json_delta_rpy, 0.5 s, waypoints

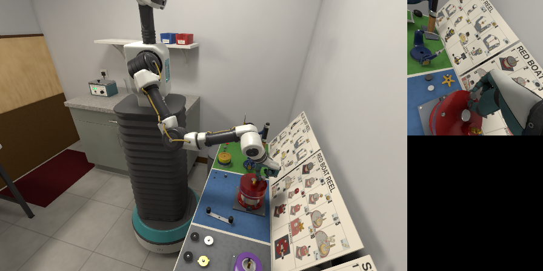R 557 -365 137, 0 -1 -100, 91 43 0, 13, tips 15 27 124, 16 67 126, 6 43 73, -10 40 65, -22 40 58. Base. Camera 334 -1015 712, -6 86 -51, 100 8 2

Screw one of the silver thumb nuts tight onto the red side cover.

{"arm": {"position": {"x": 0.4, "y": -0.4, "z": 0.4}, "rotation": {"roll": 0.5, "pitch": 0.2, "yaw": 41.7}, "thumb": {"thumb_x": 0.1, "thumb_y": -0.2, "thumb_z": 0.0}, "index": {"index_x": 0.0, "index_y": -0.2, "index_z": 0.1}, "middle": {"middle_x": 0.0, "middle_y": 0.0, "middle_z": 0.9}, "ring": {"ring_x": 0.0, "ring_y": 0.1, "ring_z": 0.3}, "little": {"little_x": 0.9, "little_y": -1.0, "little_z": 1.5}}, "base": {"forward": -0.2, "left": -0.1, "turn_left": 0.0}}
